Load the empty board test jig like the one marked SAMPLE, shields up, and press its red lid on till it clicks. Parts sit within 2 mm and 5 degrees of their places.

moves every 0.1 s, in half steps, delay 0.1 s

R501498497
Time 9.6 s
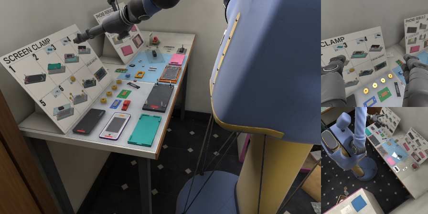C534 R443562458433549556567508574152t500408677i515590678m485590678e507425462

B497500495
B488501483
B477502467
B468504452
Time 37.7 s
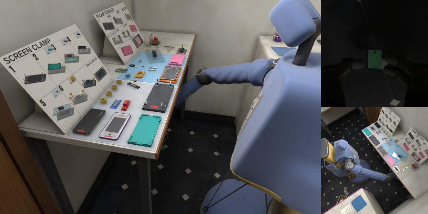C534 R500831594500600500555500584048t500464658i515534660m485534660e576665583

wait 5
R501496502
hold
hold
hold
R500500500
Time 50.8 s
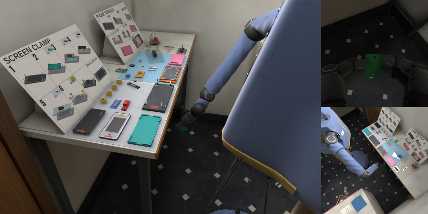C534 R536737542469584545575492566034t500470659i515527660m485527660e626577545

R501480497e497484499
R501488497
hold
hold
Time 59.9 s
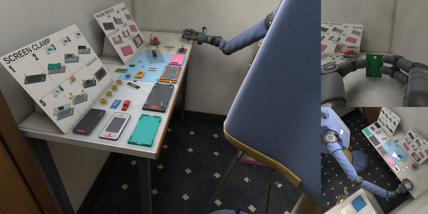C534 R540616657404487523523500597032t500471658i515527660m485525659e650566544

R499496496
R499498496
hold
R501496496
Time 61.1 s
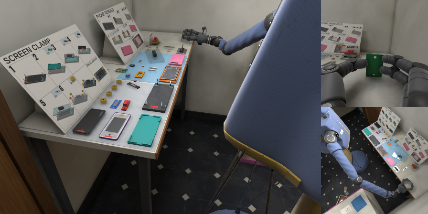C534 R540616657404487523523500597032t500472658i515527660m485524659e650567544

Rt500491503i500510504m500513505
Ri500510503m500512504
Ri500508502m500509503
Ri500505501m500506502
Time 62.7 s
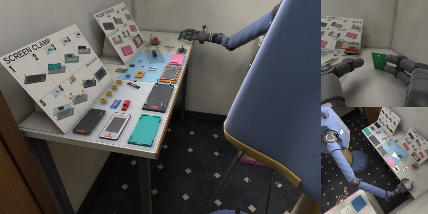C534 R542617655403498523523500597054t500462663i515537664m485538665e659554546

R513496489496498478500
R513498489494498479500
R511498490495500481500
R510498492495500481500
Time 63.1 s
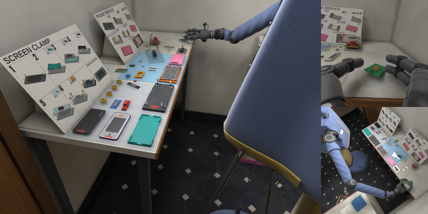C534 R545618653404513523523500597054t500461663i515537664m485538665e667542547

R507498491496498482500
R507498491496498484500e496470506
R505498492497500486500e493476505
R503494497e492488503
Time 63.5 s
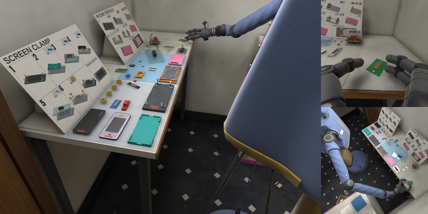C534 R547619652406525522523500597054t500461663i515537664m485538665e670533547

Re485500505
hold
hold
R501492496493502498500t500502497i500497495m500496495
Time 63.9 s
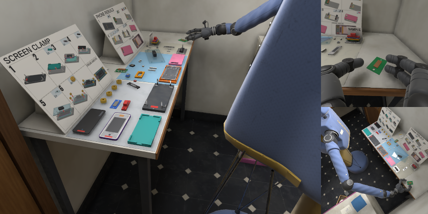C534 R547619652407528522523500597054t500461663i515537664m485538665e670530547

R501490496486504497500t500502499i500499500m500499500
R499484496480506497500t500503500i500498500m500498500
R499480496473508495500t500501498i500499499m500499498
R498476494468510494500t500500501i500498498m500498498
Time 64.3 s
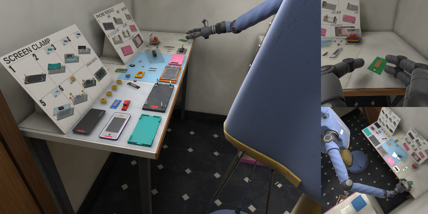C534 R547618652408531522526509596050t500463662i515536663m485536664e672528547

R500474494466512495500t500501501i500497498m500498498
R499474492466514495500t500500498i500500498m500500498
R497472492466514493500t500501499i500500499m500500499
R497472491466514493500t500500497
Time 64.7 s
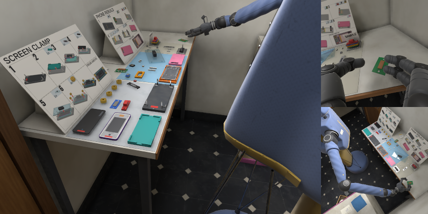C534 R547614651411539522535531589046t500465661i515533661m485534661e675523546

R497472491468514493500t500500499
R498474490468516493500
R496476489468516494500
R495482487468518494500
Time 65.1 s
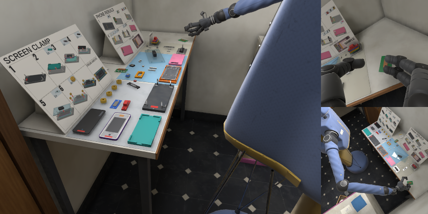C534 R547609650415548521546549574047t500465659i515534660m485534660e678518545

R493486486468518493500
R495490485469518492500
R495492485470518494500
R495494485470520494500
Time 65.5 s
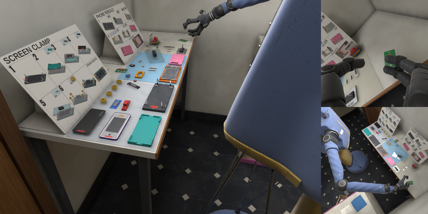C534 R546607647420557519557562553047t500465659i515534660m485534660e678515545

R494494483470520494500
R493494481472520493500
R493494481472522493500
R493494481472522493500
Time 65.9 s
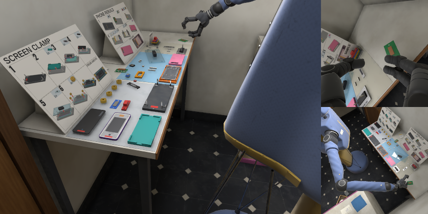C534 R545607644425564518566569529047t500465659i515534660m485534660e677513545

R493496481474520492500
R494496483480516492500
R495494485485512495500
hold
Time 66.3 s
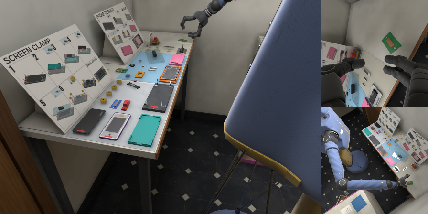C534 R544607641431570516572569506047t500465659i515534660m485534660e675512546

R501496496497502499500
hold
hold
hold
hold
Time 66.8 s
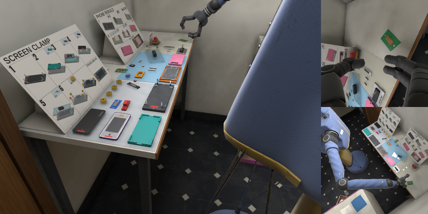C534 R543607640432572516573569501047t500465659i515534660m485534660e674511546

hold
R499496498
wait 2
R499496496
hold
B503497500
B510490500
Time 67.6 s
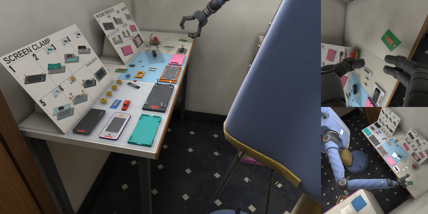C534 R543608640432572516573569501047t500465659i515534660m485534660e674511547

B520481500
B527473500
B529470500
B527473500
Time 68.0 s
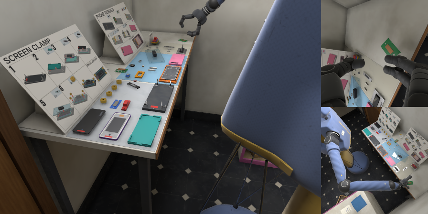C534 R543607650432572516573568501047t500465659i515534660m485534660e673512557

B520480500
B510490500
hold
hold
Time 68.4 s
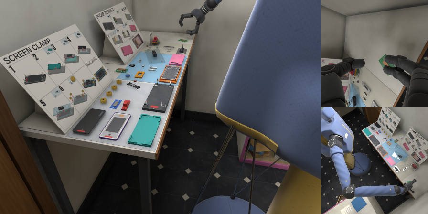C534 R542608663432572515573569501047t500465659i515534660m485534660e674511569

hold
hold
hold
hold
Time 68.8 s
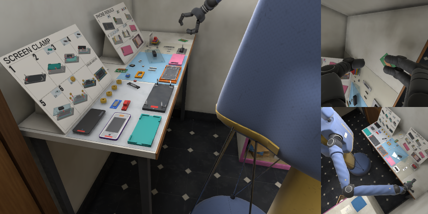C534 R543607662432572516573568501047t500465659i515534660m485534660e673511569

hold
R500494494496506499500
R501496496487512498500
R499498496480520499500
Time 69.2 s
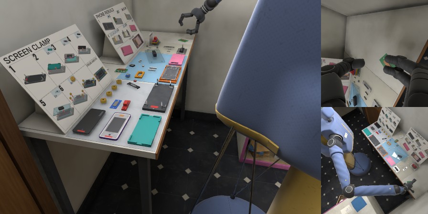C534 R543607662433572516573568499047t500465659i515534660m485534660e673511569

R498496494478524497500
R498496494476526494500
R498494494475528494500
R497494492474528492500
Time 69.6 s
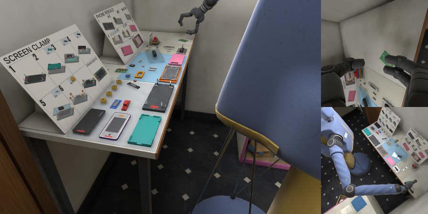C534 R542608662437576515572565476047t500465659i515534660m485534660e671511570

R499496492476528492500
R496494495478528491500
R498494494477530489500
R498494494477530489500
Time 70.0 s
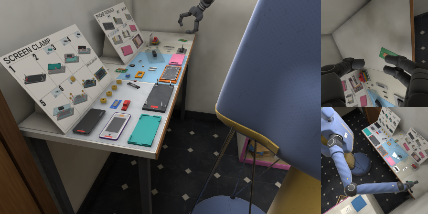C534 R542608661444581513567555450047t500465659i515534660m485534660e666510571

R495498493479530488500
R498500494478530487500
R498502494480530486500e441486513
R498502494482530485500
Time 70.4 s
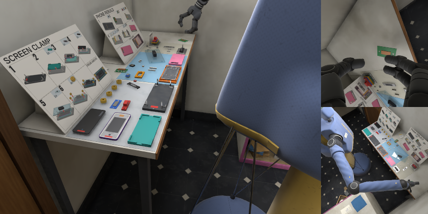C534 R542608660453588511557539428047t500465659i515534660m485534660e658508573

R495502493483532487500
R495504493483532487500
R498508494484532485500
R498508494486532484500
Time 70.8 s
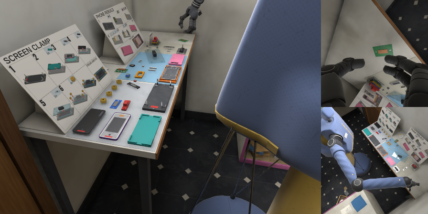C534 R542610660464593508541524412047t500465659i515534660m485534660e649506575

R495508493486534486500
R498508494486534486500
R497508492488534485500
R497508492490534484500
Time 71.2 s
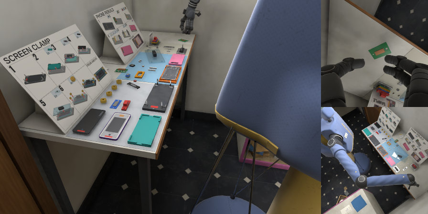C534 R542612659475597506519511402047t500465659i515534660m485534660e638506576

R498508494491534486500
R496508495491534486500
R498508494493536486500
R497510492493536488500
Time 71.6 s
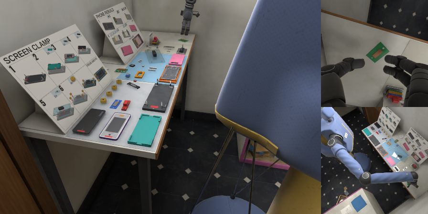C534 R541615658486599503494502400047t500465659i515534660m485534660e628507577

R497510492493536488500
R497508492496536489500
R495506493496536489500e439500496
R502508493497538491500e446496496
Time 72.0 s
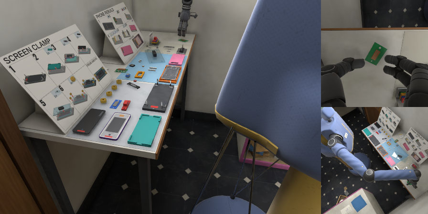C534 R541618658495600501468499405047t500465659i515534660m485534660e618509577

R497504492498538494500
R502504493499536496500
R501504496499532498500
R500502494502526499500
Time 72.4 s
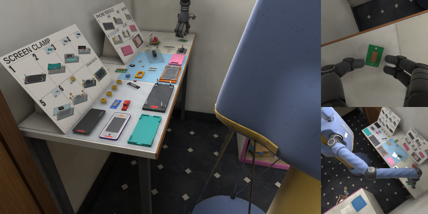C534 R541620657500600500443499418047t500465659i515534660m485534660e613508577

R500500494502518499500
R500498494500508500500
R501498496
hold
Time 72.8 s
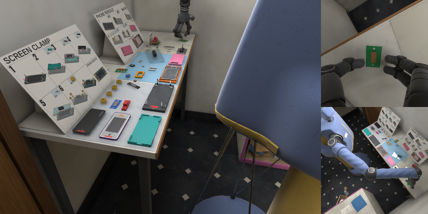C534 R541621656500600500432500427047t500465659i515534660m485534660e613510577

R501498497
hold
hold
hold
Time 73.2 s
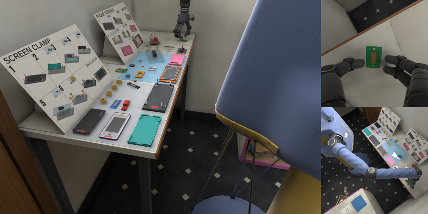C534 R541621656500600500432500427047t500465659i515534660m485534660e613510577

hold
R501500497
R503504497
R503506497
R503504497
R502504495498500501500
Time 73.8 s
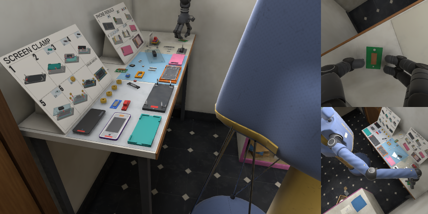C534 R541623657500600500432500427047t500465659i515534660m485534660e613511577

R502504495
R502506495
R501506496
R501506497
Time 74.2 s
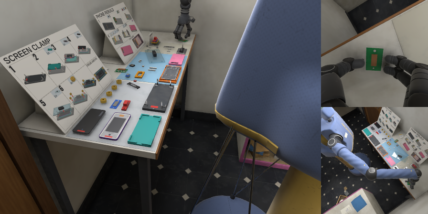C534 R541624656500600499432499427047t500465659i515534660m485534660e613512577

R501506497
R501506496
R501506496
R501506496
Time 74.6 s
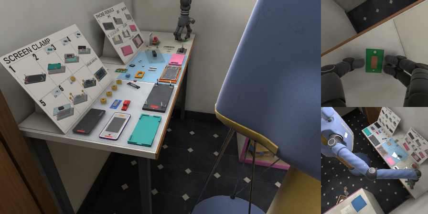C534 R542627656500600499432499427047t500465659i515534660m485534660e612513577

R501496496
R501494497i500501500
hold
hold
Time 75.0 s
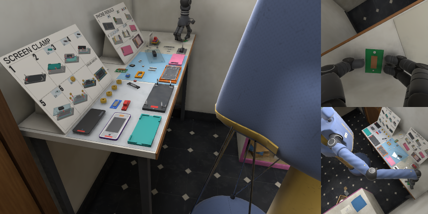C534 R542627656500600499432499427047t500464659i515534660m485534660e612513577

R501496496
hold
Rt500504500i500495500m500495500
R499498498
Ri500495500m500495500
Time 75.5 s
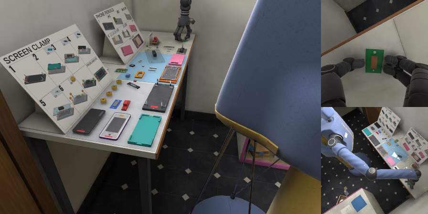C534 R542627656500600499432499427043t500466659i515532660m485532660e613513577

Rt500505500i500495500m500495500
R501498496t500505500i500495500m500495500
Rt500499500i500499500m500499500
Rt500502499i500498499m500498499
Rt500504498i500497498m500497498
Rt500505498i500496498m500496498
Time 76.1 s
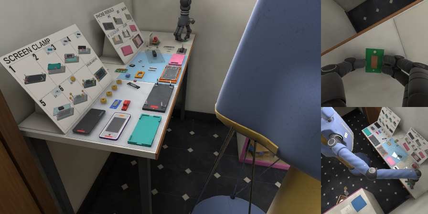C534 R541627656500600499432499427038t500468659i515528660m485528660e612513577

hold
Rt500506498m500495498
hold
R501502496
R501504496502500499500
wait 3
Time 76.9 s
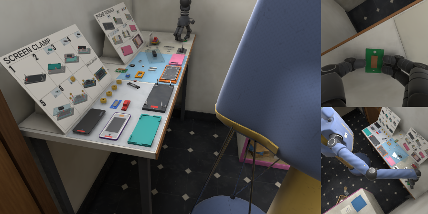C534 R541627656500600500432500427038t500468659i515528660m485528660e613513577

R501488497
R501472496501498502500
R494452489505488502500
R491440480510476503500
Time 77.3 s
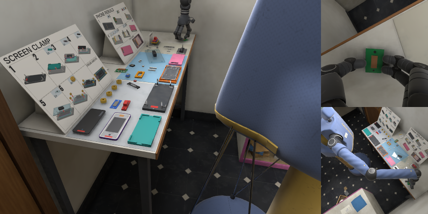C534 R541624657499600500433500426038t500468659i515528660m485528660e614512577

R481442471511470502500
R475454466512468504500
R469466462514466503500
R473474461513466502500
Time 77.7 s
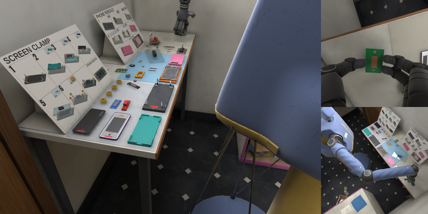C534 R537613651496599509451506413038t500468659i515528660m485528660e623505577

R473478461513466502500e525484498
R477482459515466501500
R479484459515466501500
R479486459513464502500
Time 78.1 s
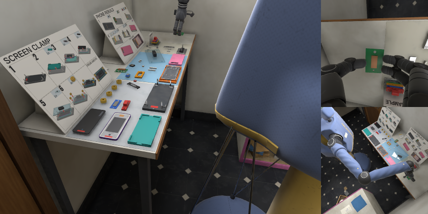C534 R531610643492598519475516405038t500468659i515528660m485528660e630501577

R479488459513464500500
R483490457512466498500
R484492457512466498500
R485492459511466496500
